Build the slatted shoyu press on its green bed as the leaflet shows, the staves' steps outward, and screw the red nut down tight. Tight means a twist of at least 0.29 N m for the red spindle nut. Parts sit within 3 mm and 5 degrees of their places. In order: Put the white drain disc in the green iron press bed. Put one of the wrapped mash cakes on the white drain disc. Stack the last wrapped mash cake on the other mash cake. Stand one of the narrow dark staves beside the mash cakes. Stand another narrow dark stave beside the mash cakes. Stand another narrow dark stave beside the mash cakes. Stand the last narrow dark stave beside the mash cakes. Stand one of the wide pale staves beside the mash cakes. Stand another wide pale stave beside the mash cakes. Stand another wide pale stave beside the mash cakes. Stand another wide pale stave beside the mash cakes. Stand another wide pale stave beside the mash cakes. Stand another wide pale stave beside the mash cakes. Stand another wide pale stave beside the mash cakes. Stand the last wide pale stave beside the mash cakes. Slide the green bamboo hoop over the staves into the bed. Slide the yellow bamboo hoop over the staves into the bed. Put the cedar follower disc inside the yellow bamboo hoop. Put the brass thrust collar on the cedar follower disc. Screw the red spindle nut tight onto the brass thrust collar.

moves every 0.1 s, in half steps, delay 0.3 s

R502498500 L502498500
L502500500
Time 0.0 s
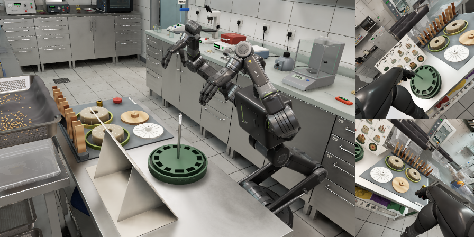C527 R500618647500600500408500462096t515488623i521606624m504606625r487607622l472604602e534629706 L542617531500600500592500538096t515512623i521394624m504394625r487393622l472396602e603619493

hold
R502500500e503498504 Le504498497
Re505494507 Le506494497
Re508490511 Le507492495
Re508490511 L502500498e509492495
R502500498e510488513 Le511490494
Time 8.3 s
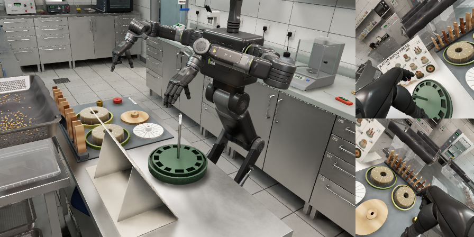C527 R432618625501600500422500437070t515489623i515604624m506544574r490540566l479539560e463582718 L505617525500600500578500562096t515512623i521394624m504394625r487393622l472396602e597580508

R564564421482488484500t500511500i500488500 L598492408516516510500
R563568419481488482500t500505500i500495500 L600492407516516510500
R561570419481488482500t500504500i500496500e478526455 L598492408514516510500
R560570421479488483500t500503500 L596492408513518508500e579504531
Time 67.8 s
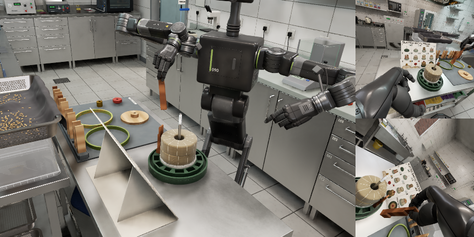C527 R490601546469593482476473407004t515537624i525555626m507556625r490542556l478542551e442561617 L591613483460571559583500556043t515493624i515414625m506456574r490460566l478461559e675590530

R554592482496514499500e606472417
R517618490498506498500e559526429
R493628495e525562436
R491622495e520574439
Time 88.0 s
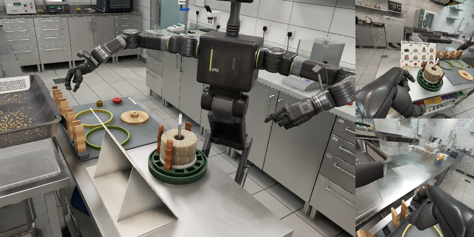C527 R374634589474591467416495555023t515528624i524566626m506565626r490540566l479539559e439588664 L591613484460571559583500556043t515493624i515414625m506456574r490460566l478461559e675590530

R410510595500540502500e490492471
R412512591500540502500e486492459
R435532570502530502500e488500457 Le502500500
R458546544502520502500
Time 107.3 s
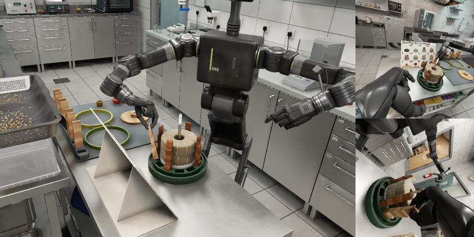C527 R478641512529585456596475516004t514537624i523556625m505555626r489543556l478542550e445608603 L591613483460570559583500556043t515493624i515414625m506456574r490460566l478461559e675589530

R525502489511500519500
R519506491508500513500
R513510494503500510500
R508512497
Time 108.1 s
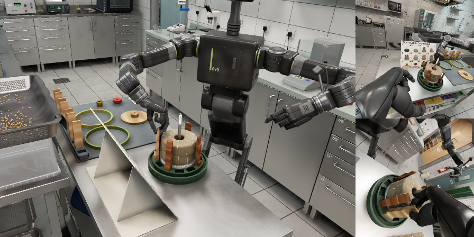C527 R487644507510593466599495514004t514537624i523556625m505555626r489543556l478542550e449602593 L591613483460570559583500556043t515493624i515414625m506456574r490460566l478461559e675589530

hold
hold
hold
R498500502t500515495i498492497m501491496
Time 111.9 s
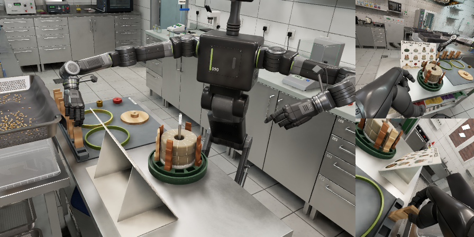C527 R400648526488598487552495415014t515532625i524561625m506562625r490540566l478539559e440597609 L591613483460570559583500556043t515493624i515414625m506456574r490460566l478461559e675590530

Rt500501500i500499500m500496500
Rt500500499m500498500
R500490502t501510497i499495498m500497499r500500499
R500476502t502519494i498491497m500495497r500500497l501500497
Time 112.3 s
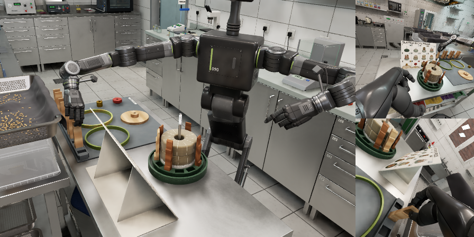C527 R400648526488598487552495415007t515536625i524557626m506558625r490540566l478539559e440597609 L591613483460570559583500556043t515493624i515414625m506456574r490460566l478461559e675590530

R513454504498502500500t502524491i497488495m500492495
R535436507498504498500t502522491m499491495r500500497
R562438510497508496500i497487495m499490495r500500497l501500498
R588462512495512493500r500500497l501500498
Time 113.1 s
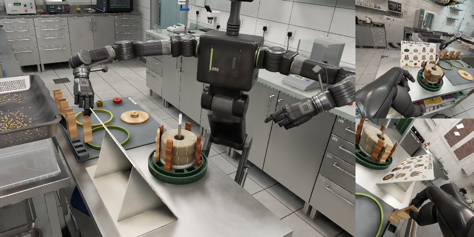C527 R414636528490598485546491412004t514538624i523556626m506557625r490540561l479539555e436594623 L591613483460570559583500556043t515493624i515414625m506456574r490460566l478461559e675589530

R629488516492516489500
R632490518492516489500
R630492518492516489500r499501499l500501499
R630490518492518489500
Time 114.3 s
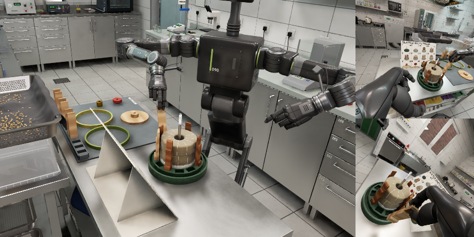C527 R491632541502596471510471405004t514538624i523556626m506557625r490542556l478542551e435594640 L591613483460570559583500556043t515493624i515414625m506456574r490460566l478461559e675590530

R507528479500502500500
R499518492
hold
hold
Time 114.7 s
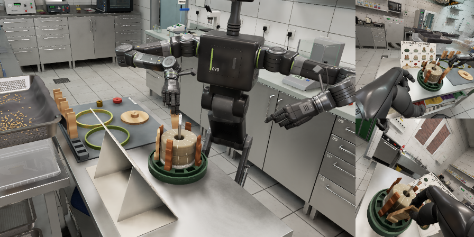C527 R503637537502595467503467406004t514538624i523556626m506557625r490542556l478542551e437601625 L591613483460570559583500556043t515493624i515414625m506456574r490460566l478461559e675590530

R499498504
hold
hold
hold
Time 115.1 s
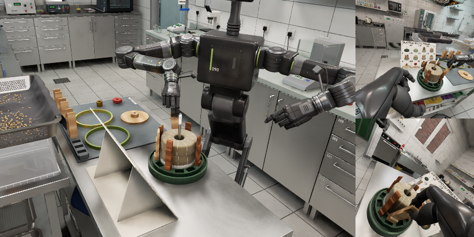C527 R502638537502595468503468405004t514538624i523556626m506557625r490542556l478542551e437603624 L591613483460570559583500556043t515493624i515414625m506456574r490460566l478461559e675590530

hold
hold
R496498501
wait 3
R497504506497504494500
R495510509497508490500
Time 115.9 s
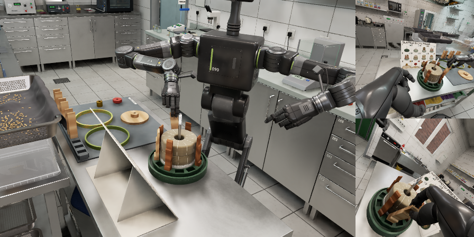C527 R502638537502595468503468405004t514538624i523556626m506557625r490542556l478542551e437603624 L591613483460570559583500556043t515493624i515414625m506456574r490460566l478461559e675590530

R495512507
R495506505
R493504505t503520492i498488495r500501500
R493502507
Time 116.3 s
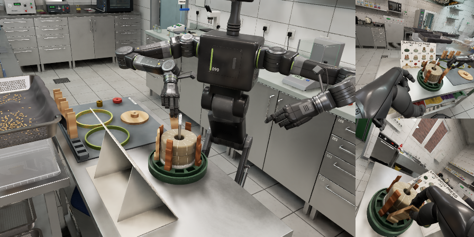C527 R502640537505594466498466406004t514538624i523556626m506557625r490542556l478542551e437604626 L591613483460570559583500556043t515493624i515414625m506456574r490460566l478461559e675590530

R495500505504500501500
R500498500509500505500
R506496487514500510500
R515498476518500514500
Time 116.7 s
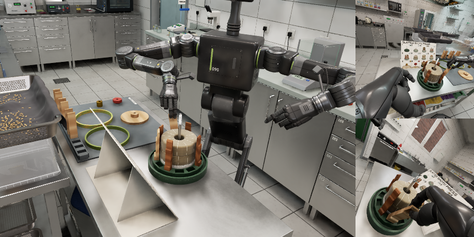C527 R501641538505594467498467406004t515538624i523556626m506557625r490543556l478542551e437604628 L591613483460570559583500556043t515493624i515414625m506456574r490460566l478461559e675590530

R520498469522500515500
R522500471522500515500
R520500473520500515500
R517504479518500514500
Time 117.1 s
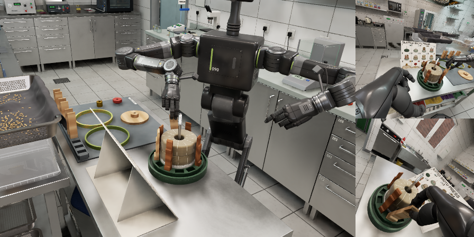C527 R502641535498597476500476403004t515538624i523556626m506557625r490543556l478542551e438603619 L591613483460571559583500556043t515493624i515414625m506456574r490460566l478461559e675590530

R512506484513500508500
R509510491509500505500
R503512495
R502512498
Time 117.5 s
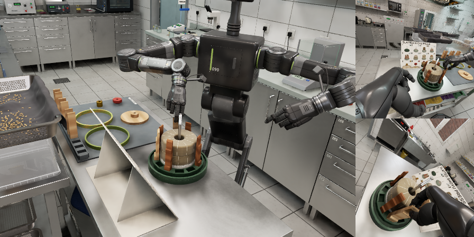C527 R506642530488599490502490400004t515538624i523556626m506557625r490543556l478542551e443601603 L591613483460570559583500556043t515493624i515414625m506456574r490460566l478461559e675590530

R500510500
R502508502e500496498
R500504502e502496498
hold
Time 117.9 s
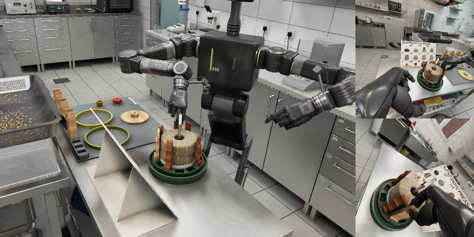C527 R507644529486599493502493400004t514538624i523556626m506557625r490543556l478542551e445601599 L591613483460570559583500556043t515493624i515414625m506456574r490460566l478461559e675590530

hold
hold
Rt502510497i499494498m500495498
R499500504t500499500i500499500m500499500
R499498504i500501500m500501500
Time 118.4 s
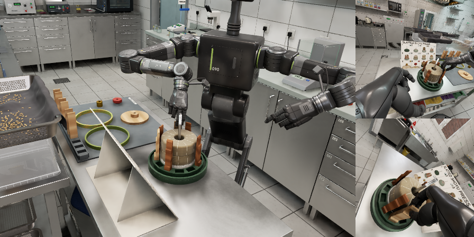C527 R507645529487599493502493400004t514538624i523556626m506557625r490543556l478542551e445601599 L591613483460570559583500556043t515493624i515414625m506456574r490460566l478461559e675589530

R498496502t500499500i500502500m500502500
R498484502t500499500i500503500m500503500
R494466503t500498500i500503500m500503500
R469444508500496502500t500493500i500507500m500507500r500499502l500498503
R435428513501492504500m500505500r500498506
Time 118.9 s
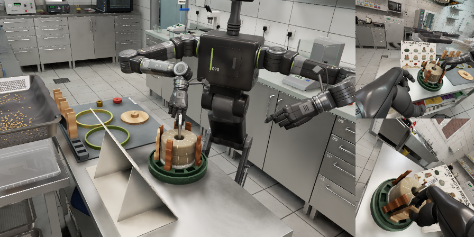C527 R507645529487599493502493400008t514535625i524558626m506559625r490543556l478542551e445601599 L591613483460570559583500556043t515493624i515414625m506456574r490460566l478461559e675589530

R402430520499488504500t501495500r500499505l501498506
R382444522499486506500r500499503
R372462524501484506500r500500502
R370474524501482506500r500500502l500500502e480478606
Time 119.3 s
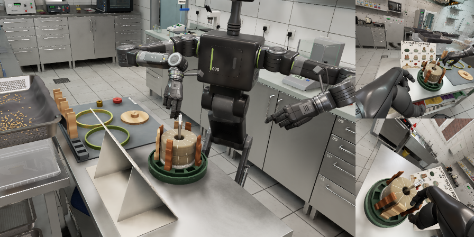C527 R499633530485599492506493400021t514529625i524565626m506565625r490541560l478540553e442595604 L591613483460570559583500556043t515493624i515414625m506456574r490460566l478461559e675589530

R368488524499482506500r500500502e489484598
R366500525499482508500r500500502l500500502
R368510524499484506500r500500502
R366518525499484506500
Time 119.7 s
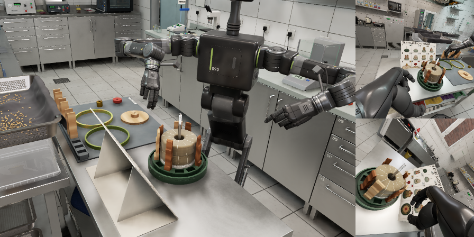C527 R473626533482598490517494402022t515528625i524565626m506566625r490541563l479539558e435590625 L591613483460570559583500556043t515493624i515414625m506456574r490460566l478461559e675589530

R366520525499482508500r500499501
R366522525499482508500
R368520524497482508500
R370520522497482508500
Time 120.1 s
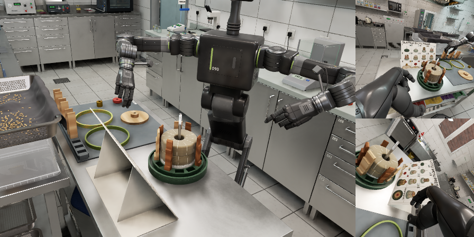C527 R446629537479597487529494404023t515528625i524565626m506566625r490541565l479539559e435590641 L591613483460570559583500556043t515493624i515414625m506456574r490460566l478461559e675589530

R368520524497482508500
R370522524497484508500
R370522524497484508500e495508460
R378524521499484506500
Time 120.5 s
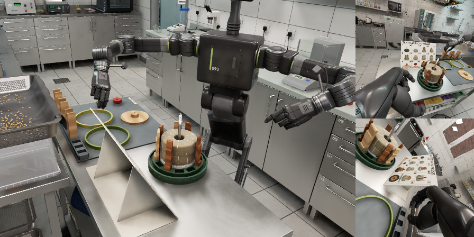C527 R419633541476596483541494409023t515528625i524565626m506566625r490540566l479539559e435591646 L591613483460571559583500556043t515493624i515414625m506456574r490460566l478461559e675589530

R407536517499488506500
R443552512499492504500
R475554506
R492542503
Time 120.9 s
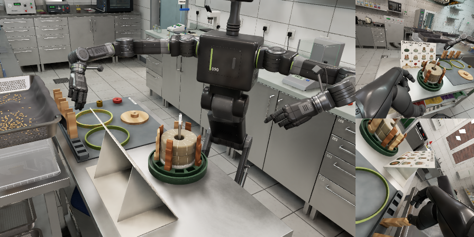C527 R394638545475594479551494414023t515528625i524565626m506566625r490540566l479539559e435593639 L590613483460571559583500556043t515493624i515414625m506456574r490460566l478461559e675590530

R500520502
R502506502
hold
R500498502
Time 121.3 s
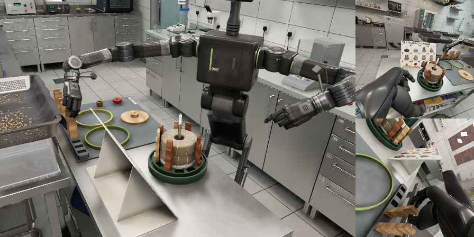C527 R388649545474594478553495415023t515528625i524565626m506566625r490540566l479539559e435598633 L590613483460571559583500556043t515493624i515414625m506456574r490460566l478461559e675590530

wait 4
R504496501
hold
hold
R502498502
hold
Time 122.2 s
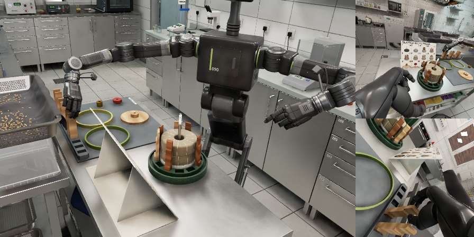C527 R389649545474594478553495415023t515528625i524565626m506566625r490540566l479539559e435598633 L590613483460571559583500556043t515493624i515414625m506456574r490460566l478461559e675590530

hold
Rt500506500i500493500m500496501
Rm500496501
Rt500506500i500493500m500495500
Rt500505499i500493499m500494499
Rt500505500i500493500m500494500
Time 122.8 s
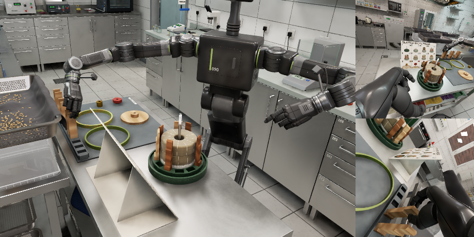C527 R389649545474594478553495415017t515531625i524562626m506564626r490540566l479539559e435598633 L590613483460571559583500556043t515493624i515414625m506456574r490460566l478461559e675590530

Rt500501500i500496500m500495500
R500488502t500499500i499499499
R500474502t501509497i498494498m500497498
R514452500t502519493i498491496m500494496r500500497l500500497
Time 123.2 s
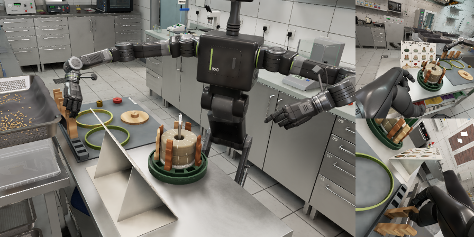C527 R389649545474594478553495415007t515535625i524555627m506557626r490540566l479539559e435598633 L590613483460571559583500556043t515493624i515414625m506456574r490460566l478461559e675590530

R542436496498498498500t502524490i498488495m499492495l501500497
R576440494497498494500t502523491r500500497
R608462491495498491500m499491496r500500497l501501498e502482556
R628482490494498487500t503521492m500490495l500500498e504486556
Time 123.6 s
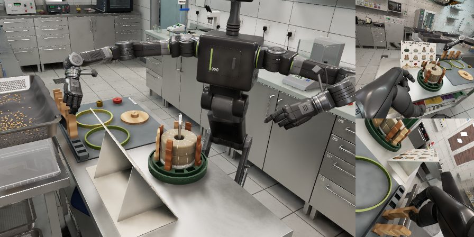C527 R390643545474594478553495415004t515536624i524554626m507556625r490540564l478539558e435597634 L590613483460571559583500556043t515493624i515414625m506456574r490460566l478461559e675590530

R636490489494498487500r500500497l500500498e505490548
R634492488494498487500r500500497l500500498e505496536
R633492486494498487500e504496526
R633492486494498485500r500501498l500501498e502496518
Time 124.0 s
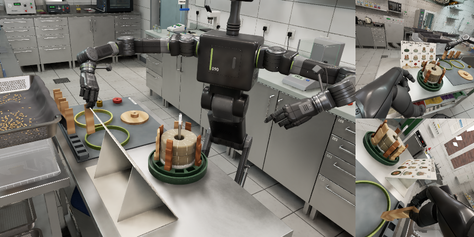C527 R413636543480595474553488416004t515536624i525554626m507556625r490540561l479540555e435593645 L591613483460570559583500556043t515493624i515414625m506456574r490460566l478461559e675589530

R634492488494498487500
R634490488492498487500
R634490488492498487500t504522492r499501499l500501499
R632492488494498487500
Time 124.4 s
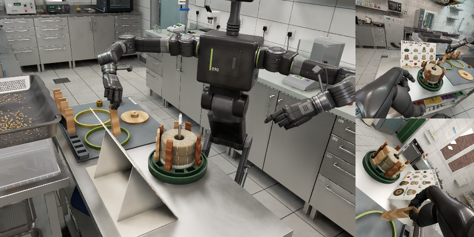C527 R440635541489595471553481417004t515536624i525553626m507556625r491540558l479540552e436592650 L591613483460570559583500556043t515493624i515414625m506456574r490460566l478461559e675590530

R634492488494498487500
R624498477494500487500r500502499
R607510459495500491500
R581522455497500494500e498520426
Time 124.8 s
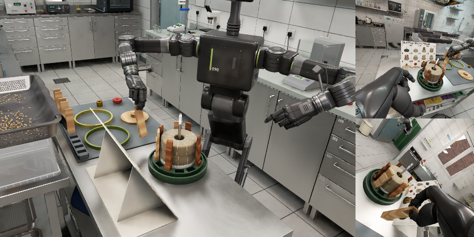C527 R467633539497594467552473419004t515536624i525554626m507556625r490541557l478542551e435593649 L591613483460571559583500556043t515493624i515414625m506456574r490460566l478461559e675590530

R544528466
R516524482
hold
hold
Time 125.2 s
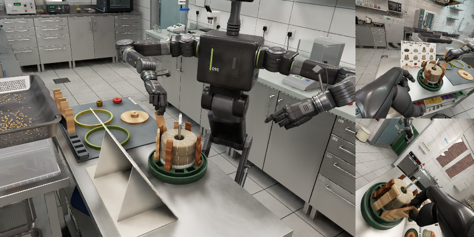C527 R487636531502593464550468420004t515536624i525554626m507556625r490543556l478542551e435596637 L591613483460570559583500556043t515493624i515414625m506456574r490460566l478461559e675590530

hold
hold
hold
hold
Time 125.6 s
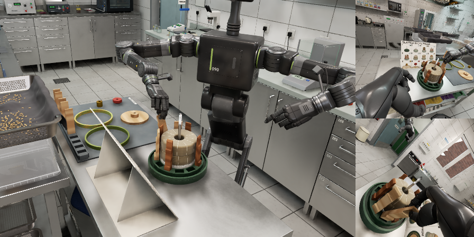C527 R488638530502593464550468420004t515536624i525554626m507556625r490543556l478542551e435598634 L591613483460570559583500556043t515493624i515414625m506456574r490460566l478461559e675590530

hold
R498500502
R496500503
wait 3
R498502502499510494500
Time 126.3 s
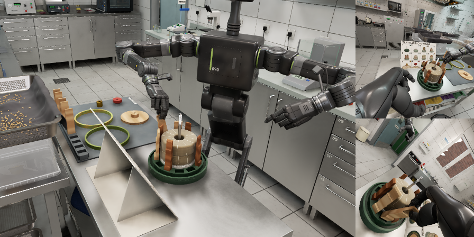C527 R488638530502593464550468420004t515536624i525554626m507556625r490543556l478542551e435598634 L591613483460570559583500556043t515493624i515414625m506456574r490460566l478461559e675590530

R499506504499520490500
R499508504499516492500t505522491m498490495
R499506504
R492506503
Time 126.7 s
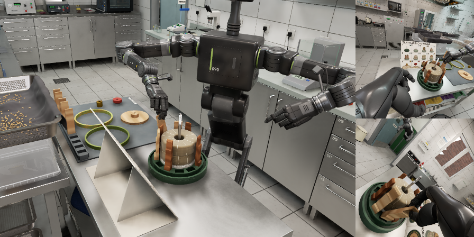C527 R488639530503593464546467418004t515536624i525554626m507556625r490543556l478542551e435598634 L591613483460570559583500556043t515493624i515414625m506456574r490460566l478461559e675590530

R490502503
R494500503503500504500
R502498500505500507500
R515498494508500515500
